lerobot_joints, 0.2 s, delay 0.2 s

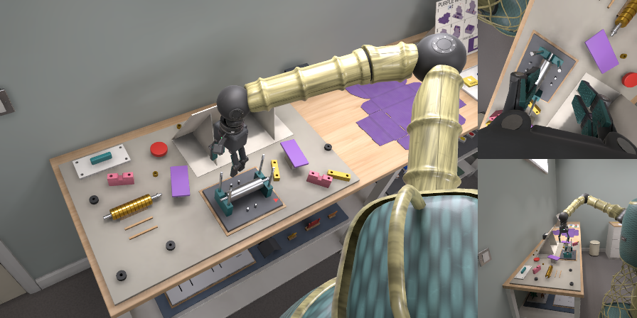R joints 125 53 50 120 -77 -71 -38, 633 -252 205, 0 0 -100, 99 10 0, 70. Torso joints 727. Base. Camera 130 248 1097, 43 -46 -78, -65 -76 10
{"j1.pos": 124.8, "j2.pos": 52.7, "j3.pos": 49.9, "j4.pos": 120.0, "j5.pos": -77.3, "j6.pos": -70.8, "j7.pos": -38.0, "grip.pos": 63, "t1.pos": 727.0, "forward.pos": 0.0, "left.pos": 0.0, "turn_left.pos": 0.0}

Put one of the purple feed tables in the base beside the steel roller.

{"j1.pos": 120.4, "j2.pos": 44.9, "j3.pos": 53.8, "j4.pos": 112.5, "j5.pos": -74.8, "j6.pos": -70.0, "j7.pos": -55.2, "grip.pos": 63, "t1.pos": 727.1, "forward.pos": 0.0, "left.pos": 0.0, "turn_left.pos": 0.0}
